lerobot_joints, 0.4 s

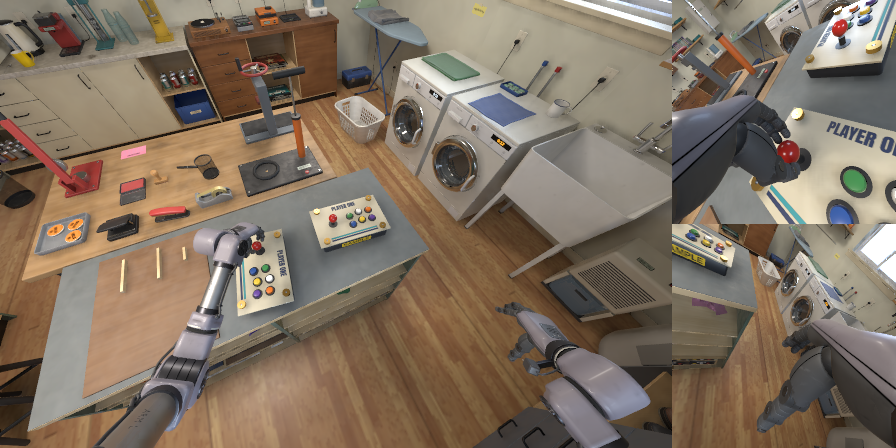R joints -30 65 126 28 -50 44, 398 -420 194, 0 0 -100, 100 0 0, 96, tips 15 -12 123, 26 105 124, 5 106 125, -16 106 122, -40 102 103. L joints 12 19 91 23 -67 -5, 549 381 110, 0 -1 -100, -100 10 0, 39, tips 15 -20 125, 23 -73 125, 5 -74 126, -11 -40 64, -27 -38 58. Torso joints 775. Base. Head 11 57. Camera 228 14 855, 53 11 -84, 20 -98 0
{"right_j1.pos": -29.6, "right_j2.pos": 64.9, "right_j3.pos": 126.4, "right_j4.pos": 27.9, "right_j5.pos": -50.4, "right_j6.pos": 44.3, "right_grip.pos": 100, "right_thumb_x.pos": 15.0, "right_thumb_y.pos": -12.1, "right_thumb_z.pos": 123.1, "right_index_x.pos": 25.9, "right_index_y.pos": 105.4, "right_index_z.pos": 124.4, "right_middle_x.pos": 5.0, "right_middle_y.pos": 106.3, "right_middle_z.pos": 125.3, "right_ring_x.pos": -16.1, "right_ring_y.pos": 106.2, "right_ring_z.pos": 121.7, "right_little_x.pos": -39.7, "right_little_y.pos": 102.0, "right_little_z.pos": 103.2, "left_j1.pos": 12.3, "left_j2.pos": 19.4, "left_j3.pos": 90.9, "left_j4.pos": 23.4, "left_j5.pos": -66.6, "left_j6.pos": -5.4, "left_grip.pos": 40, "left_thumb_x.pos": 15.4, "left_thumb_y.pos": -19.8, "left_thumb_z.pos": 124.6, "left_index_x.pos": 22.9, "left_index_y.pos": -73.4, "left_index_z.pos": 125.2, "left_middle_x.pos": 5.0, "left_middle_y.pos": -74.0, "left_middle_z.pos": 125.7, "left_ring_x.pos": -11.4, "left_ring_y.pos": -40.4, "left_ring_z.pos": 64.0, "left_little_x.pos": -27.2, "left_little_y.pos": -38.2, "left_little_z.pos": 57.7, "t1.pos": 774.8, "forward.pos": 0.0, "left.pos": 0.0, "turn_left.pos": 0.0, "pan.pos": 11.4, "tilt.pos": 57.3}

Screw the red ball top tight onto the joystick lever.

{"right_j1.pos": -29.6, "right_j2.pos": 64.9, "right_j3.pos": 126.4, "right_j4.pos": 27.9, "right_j5.pos": -50.4, "right_j6.pos": 44.3, "right_grip.pos": 100, "right_thumb_x.pos": 15.0, "right_thumb_y.pos": -12.0, "right_thumb_z.pos": 123.1, "right_index_x.pos": 25.9, "right_index_y.pos": 105.4, "right_index_z.pos": 124.4, "right_middle_x.pos": 5.0, "right_middle_y.pos": 106.3, "right_middle_z.pos": 125.3, "right_ring_x.pos": -16.1, "right_ring_y.pos": 106.2, "right_ring_z.pos": 121.8, "right_little_x.pos": -39.7, "right_little_y.pos": 102.0, "right_little_z.pos": 103.2, "left_j1.pos": 15.0, "left_j2.pos": 6.2, "left_j3.pos": 84.8, "left_j4.pos": -18.8, "left_j5.pos": -71.9, "left_j6.pos": 43.8, "left_grip.pos": 40, "left_thumb_x.pos": 15.7, "left_thumb_y.pos": -20.4, "left_thumb_z.pos": 124.5, "left_index_x.pos": 22.7, "left_index_y.pos": -73.8, "left_index_z.pos": 125.2, "left_middle_x.pos": 5.0, "left_middle_y.pos": -74.0, "left_middle_z.pos": 125.6, "left_ring_x.pos": -11.5, "left_ring_y.pos": -40.1, "left_ring_z.pos": 65.4, "left_little_x.pos": -27.4, "left_little_y.pos": -37.7, "left_little_z.pos": 59.5, "t1.pos": 774.9, "forward.pos": 0.3, "left.pos": 0.0, "turn_left.pos": 0.0, "pan.pos": 11.3, "tilt.pos": 57.3}
